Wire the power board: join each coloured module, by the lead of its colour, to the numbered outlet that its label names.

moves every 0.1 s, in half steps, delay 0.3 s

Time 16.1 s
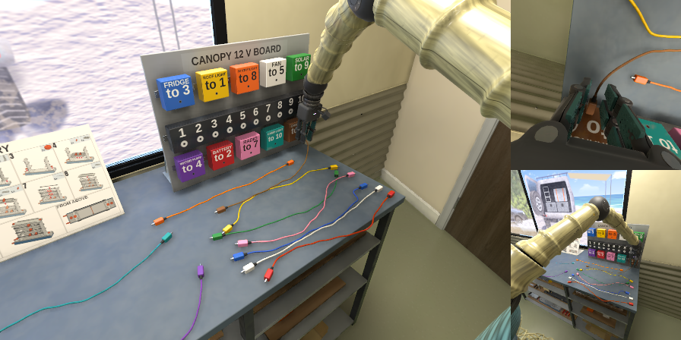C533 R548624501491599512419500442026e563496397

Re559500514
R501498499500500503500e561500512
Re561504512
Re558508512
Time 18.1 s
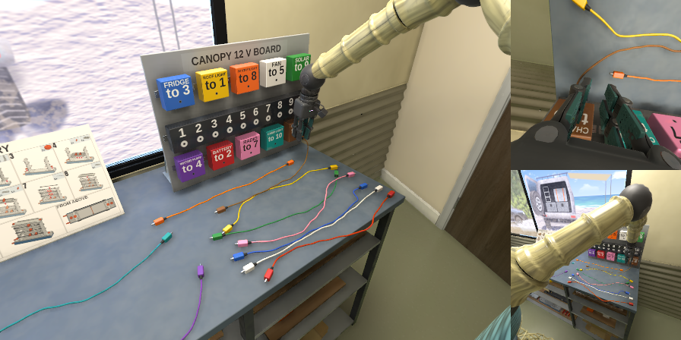C533 R538617485492599514410499456026e600487399

R412508410499522501500
R408506409499522501500
R405502406500522500500e398470452
R408504406500522500500e399476451
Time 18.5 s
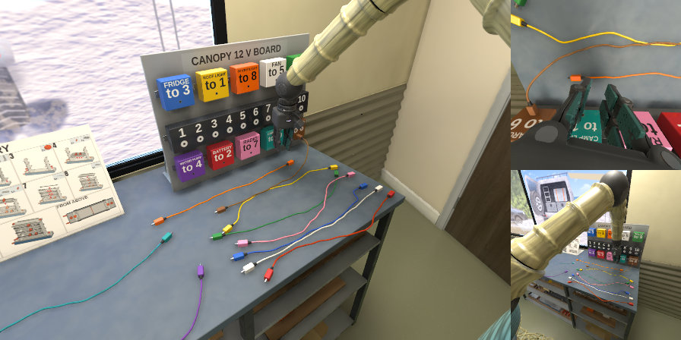C533 R519618465495599515404500472026e579478392

R410506409499522501500e401480447
R410506409497522500500e402486443
R409506407499522499500e403490438
R408504406500522500500
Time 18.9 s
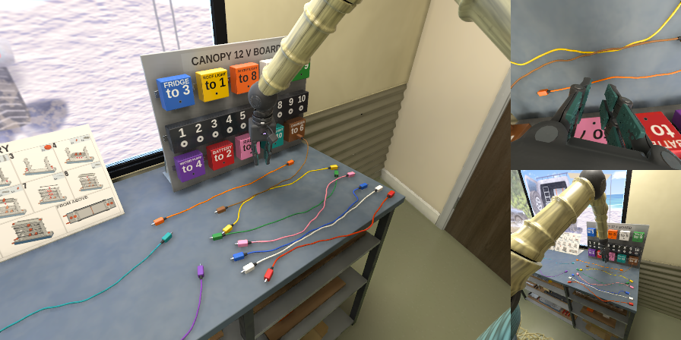C533 R499619445498599516401500489026e556472381

R409504407499522501500
R410506409499522501500
R410506409500522500500e418504433
R409506407500522500500e429508438
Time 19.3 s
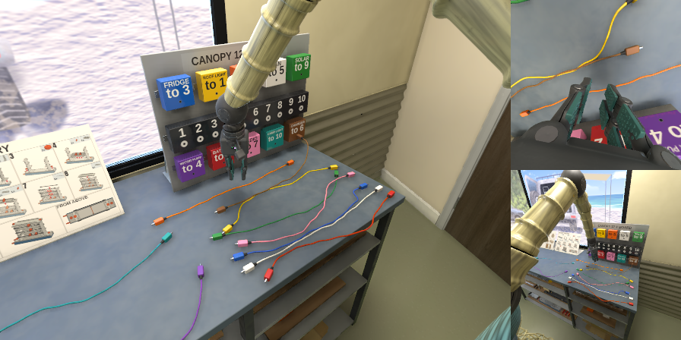C533 R479621426501599516400500506026e535470366

R409504407499522501500e433512440
R410506409499522501500e435516435
R412506410500522500500e435518432
R413510411500522500500e436524434
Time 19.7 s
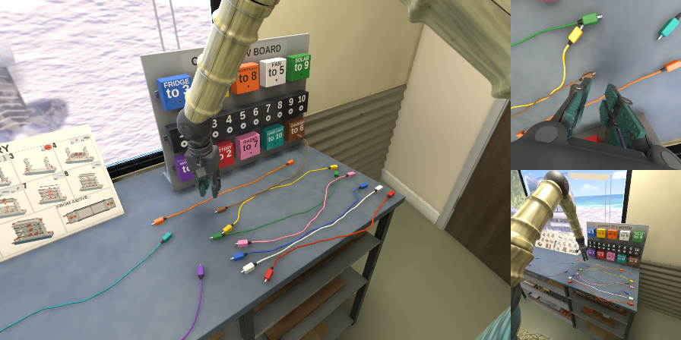C533 R460622406504599516403500523026e518472352

R418516416499520501500e447528454
R435528430499516501500e467536487
R452536452499512501500e483538514
R474530475499508501500e494530523
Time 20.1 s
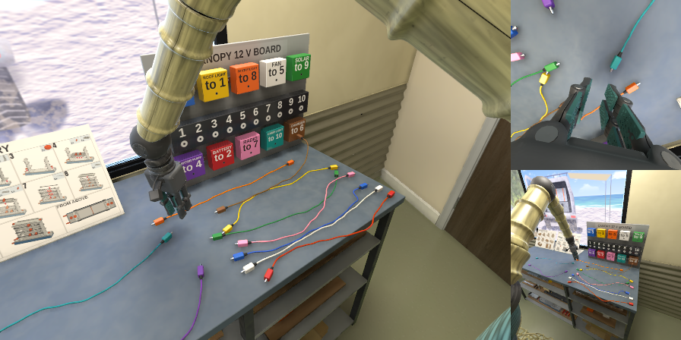C533 R441624386507599515408500538026e505477338

R490512490e504512521
Re507502516
hold
hold
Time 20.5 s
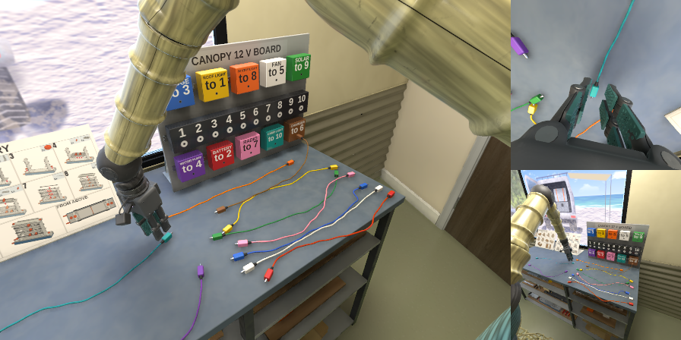C533 R432631377508599514411500546026e503483341

hold
hold
hold
R501500501
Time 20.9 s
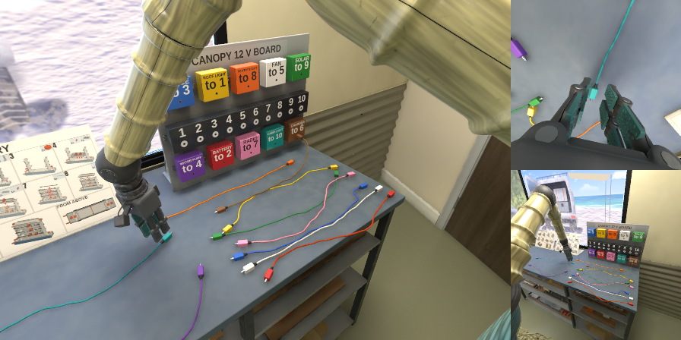C533 R432630377507599514411500546026e503483342

hold
hold
hold
R501516499
R501534496500498500500
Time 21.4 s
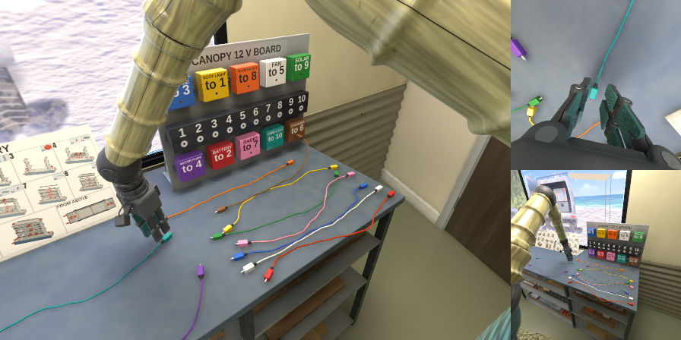C533 R432631377507599514411500546026e503483342

R501542496
R500536497
R501530499
R500524500
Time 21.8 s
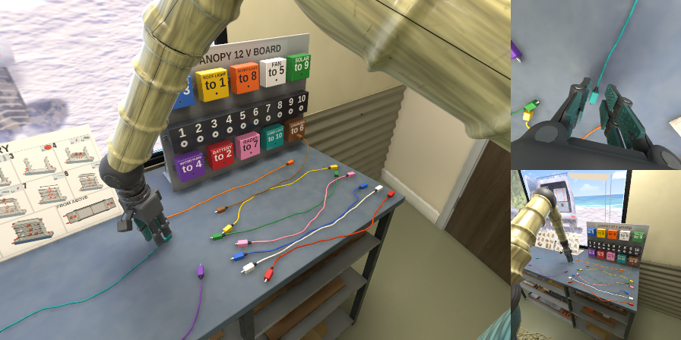C533 R433636377507599514411500545026e501487343

R500514500
hold
hold
hold
